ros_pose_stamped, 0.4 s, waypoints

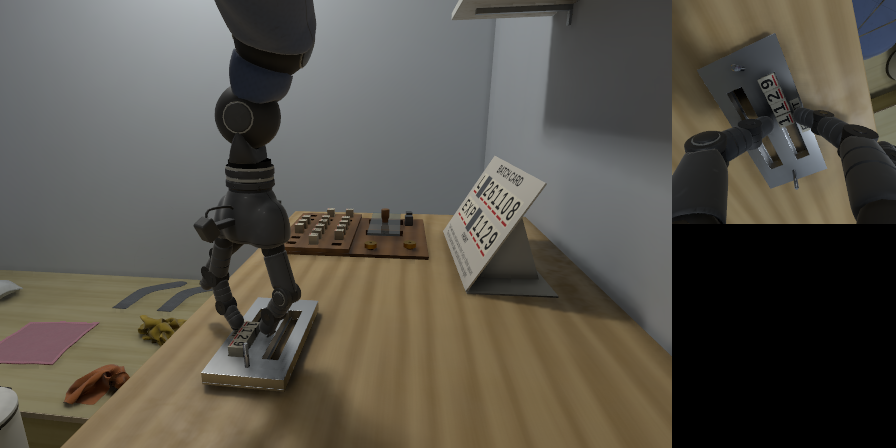R 199 -636 845, 1 4 -100, 41 91 4, 71, tips 0 -24 177, 15 20 178, -15 118 160. Base. Camera -299 -848 1122, 94 18 -27, 19 -98 -1
pose: {position: {x: 0.1986, y: -0.6362, z: 0.8451}, orientation: {x: -0.212, y: -0.977, z: -0.020, w: 0.002}}
gripper: {position: 0.0712}
thumb: {thumb_x: 0.0000, thumb_y: -0.0243, thumb_z: 0.1767}
index: {index_x: 0.0152, index_y: 0.0204, index_z: 0.1778}
middle: {middle_x: -0.0152, middle_y: 0.1183, middle_z: 0.1603}
base: {forward: 0.0000, left: 0.0000, turn_left: 0.000}

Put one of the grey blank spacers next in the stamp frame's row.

pose: {position: {x: 0.2416, y: -0.6483, z: 0.8951}, orientation: {x: -0.212, y: -0.977, z: -0.020, w: 0.001}}
thumb: {thumb_x: 0.0000, thumb_y: -0.0249, thumb_z: 0.1764}
index: {index_x: 0.0152, index_y: 0.0205, index_z: 0.1779}
middle: {middle_x: -0.0152, middle_y: 0.1185, middle_z: 0.1601}
base: {forward: 0.0004, left: -0.0001, turn_left: 0.000}
